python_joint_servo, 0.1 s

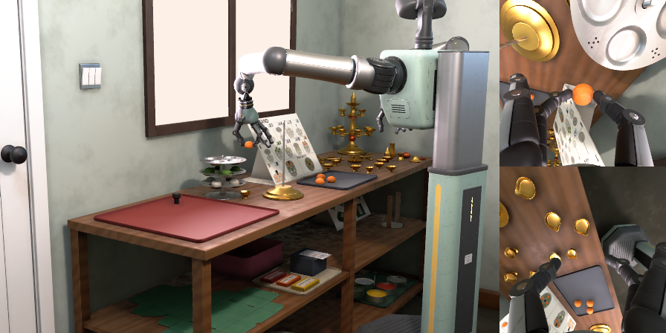R joints 127 59 -132 107 -76 15 -47, 489 -385 201, -1 0 -100, -100 0 1, 69, tips 0 -44 145, 23 102 129, 0 43 146, -23 100 131. L joints 108 60 -110 89 -74 16 -29, 575 383 196, 11 -19 -97, 86 51 -1, 30, tips 0 25 145, 23 -89 140, 0 -23 146, -23 -87 140. Torso joints 732. Base. Camera -1314 1949 532, 76 -63 -17, -64 -77 0
right.servo_j([2.216, 1.025, -2.305, 1.868, -1.327, 0.256, -0.815])
right.gripper.move(0.069)
right.move_thumb(0.000, -0.044, 0.145)
right.move_index(0.023, 0.102, 0.129)
right.move_middle(0.000, 0.043, 0.146)
right.move_ring(-0.023, 0.100, 0.131)
left.servo_j([1.880, 1.051, -1.920, 1.549, -1.297, 0.271, -0.512])
left.gripper.move(0.030)
left.move_thumb(0.000, 0.025, 0.145)
left.move_index(0.023, -0.089, 0.140)
left.move_middle(0.000, -0.023, 0.146)
left.move_ring(-0.023, -0.087, 0.140)
torso.move(0.732)
base.move(0.000, 0.000, 0.000)

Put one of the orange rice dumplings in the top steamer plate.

right.servo_j([2.217, 1.026, -2.305, 1.870, -1.328, 0.256, -0.814])
right.move_index(0.023, 0.102, 0.130)
right.move_middle(0.000, 0.043, 0.147)
right.move_ring(-0.023, 0.103, 0.128)
left.servo_j([1.881, 1.051, -1.951, 1.356, -1.325, 0.320, -0.725])
left.gripper.move(0.015)
left.move_thumb(0.000, 0.021, 0.144)
left.move_index(0.023, -0.093, 0.137)
left.move_middle(0.000, -0.017, 0.145)
left.move_ring(-0.023, -0.086, 0.140)
